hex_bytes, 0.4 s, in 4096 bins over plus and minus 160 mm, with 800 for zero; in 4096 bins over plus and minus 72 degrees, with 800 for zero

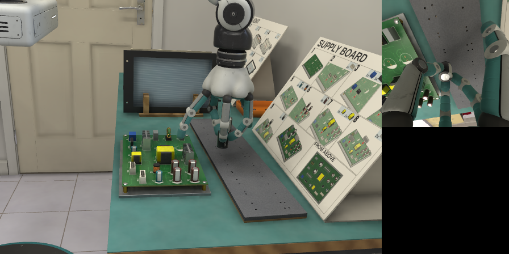R 91 302 756, 0 100 0, 49 0 -87, 18, tips 0 -18 145, 90 -29 144, 10 14 145, -10 14 146, -89 -29 145. Base. Camera 376, 2 36 93, 100 -7 0

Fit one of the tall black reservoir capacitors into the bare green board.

6FC72E7F87FA7FBBEBFA2800800800800800800800800800800800800800800800800800800
